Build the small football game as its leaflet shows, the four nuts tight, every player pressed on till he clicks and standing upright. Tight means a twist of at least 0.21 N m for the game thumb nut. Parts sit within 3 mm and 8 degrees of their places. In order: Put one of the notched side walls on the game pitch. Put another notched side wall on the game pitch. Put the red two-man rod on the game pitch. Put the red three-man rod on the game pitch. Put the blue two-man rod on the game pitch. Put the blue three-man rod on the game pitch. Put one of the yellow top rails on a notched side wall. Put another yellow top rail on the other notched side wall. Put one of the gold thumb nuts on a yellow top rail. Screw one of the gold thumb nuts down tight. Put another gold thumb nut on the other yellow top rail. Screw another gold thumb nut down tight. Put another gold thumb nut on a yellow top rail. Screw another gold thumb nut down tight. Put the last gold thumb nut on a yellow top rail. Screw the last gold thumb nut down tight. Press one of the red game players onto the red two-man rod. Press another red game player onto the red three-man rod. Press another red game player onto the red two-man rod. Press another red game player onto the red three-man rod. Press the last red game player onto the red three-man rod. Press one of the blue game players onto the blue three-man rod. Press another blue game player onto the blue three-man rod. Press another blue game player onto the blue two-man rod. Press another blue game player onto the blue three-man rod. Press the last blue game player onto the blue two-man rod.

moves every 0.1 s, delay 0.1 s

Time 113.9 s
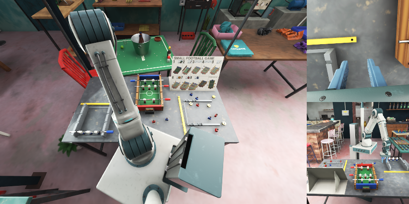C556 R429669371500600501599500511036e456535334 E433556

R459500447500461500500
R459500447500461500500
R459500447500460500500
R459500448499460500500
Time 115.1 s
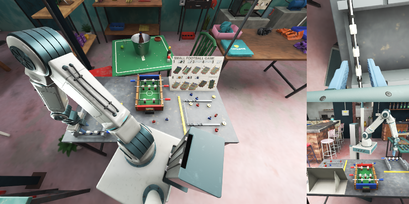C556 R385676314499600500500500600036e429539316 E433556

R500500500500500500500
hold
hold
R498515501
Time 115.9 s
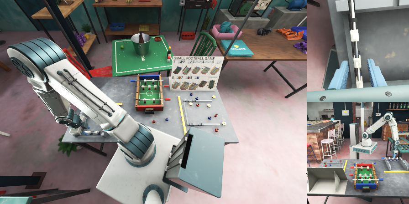C556 R384687314500600500500500600036e421546316 E433556

R500509500
R500505500
hold
hold
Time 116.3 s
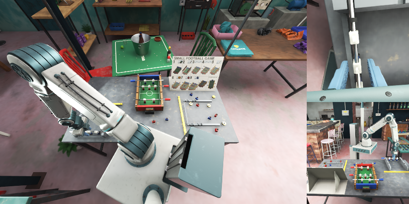C556 R384690314499600500500500600036e417549316 E433556

R500499500500500500471
hold
hold
hold
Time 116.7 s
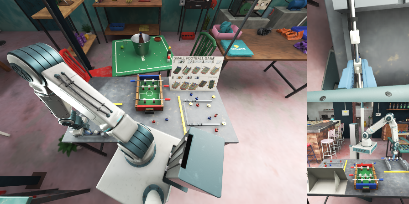C556 R384690314499600500500500600014e417549316 E433556

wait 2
R500494500
R500486500
R502473502500502500500
R507463505500505500500
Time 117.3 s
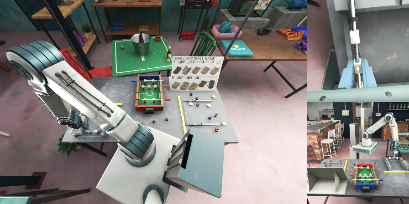C556 R384687314499600501500499600014e419547316 E433556

R517457514500515500500
R530457523500525500500
R541465532499535500500
R548475538499540500500
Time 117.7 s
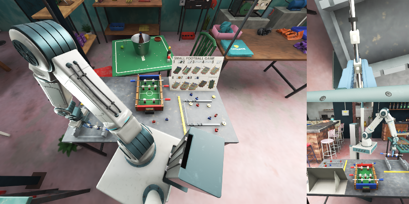C556 R392670321499600501525499597014e433535316 E433556

R551487541500543499500
R552494541500544499500
R552499540500544499500
R552500541500544500500
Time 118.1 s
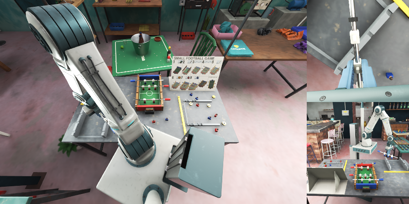C556 R413665338499600500576500565014e448528317 E433556

R551500541500544500500
R551499541500544500500
R551499541500543499500
R551500541500543499500
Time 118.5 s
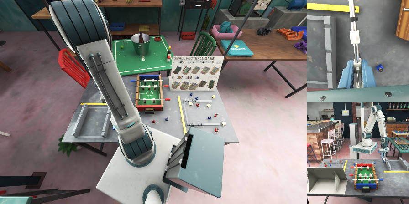C556 R434665355499600500600501508014e457527321 E433556

R550500541500544500500e520505516
R551500541500544500500e520507517
R551500541500543500500e517508518
R551500541500543499500e514509518
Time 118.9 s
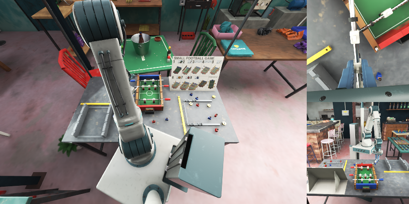C556 R455665372499600500586501449014e465529328 E433556

R551499541500544499500e512511519
R551500541500544500500
R549505540501542500500
R546511537501538499500
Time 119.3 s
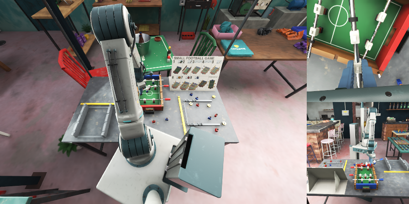C556 R476665388499600500540500408014e470533336 E433556

R535514528500529499500
R522514518500519500500
R510509508501509500500
hold
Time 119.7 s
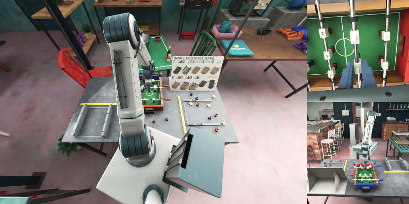C556 R488670399500600500504500400014e473541345 E433556

hold
hold
hold
R500514500
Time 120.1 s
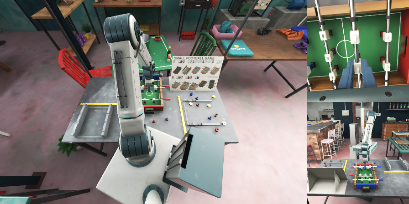C556 R489671399500600501503501400014e473542346 E433556

R500528500
R500533500
R500526500
R500517499
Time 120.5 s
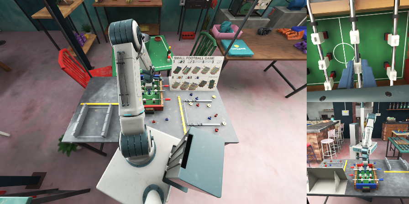C556 R489681399500600501504501400014e474547351 E433556

R499511500500500500518
R500506500
hold
hold
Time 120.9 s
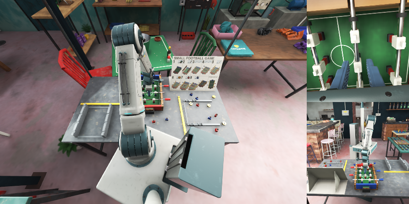C556 R489685399500600501504501400032e474551354 E433556

R500499500
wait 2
R500493500
R500485500
R503473497500498500500
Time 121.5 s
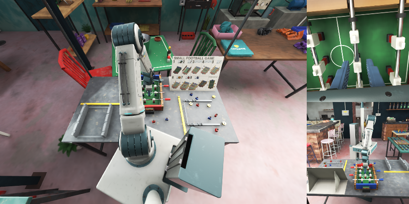C556 R489684399500600501504501400032e474551354 E433556

R507467491500495500500
R518469479500488500500
R530479465499480500500
R540490454499474501500
